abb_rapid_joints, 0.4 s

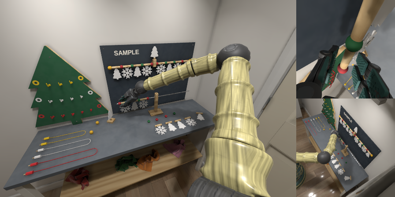R joints 146 57 17 110 -79 -16 -41, 806 -400 174, 65 31 -70, -76 31 -57, 40. Torso joints 559. Base. Head -41 31. Camera 119 -60 652, 65 -56 -51, -65 -76 0
MoveAbsJ [145.8,56.6,16.8,109.6,-78.6,-16.3,-40.7], vmax, fine, tool0;
g_MoveTo 39.6;
Set_torso [559.3];
Set_base [0.0,0.0,0.0];
Set_head [-40.8,30.6];

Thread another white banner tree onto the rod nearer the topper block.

MoveAbsJ [149.3,56.3,19.2,113.6,-73.0,-26.7,-44.3], vmax, fine, tool0;
Set_head [-40.7,30.6];
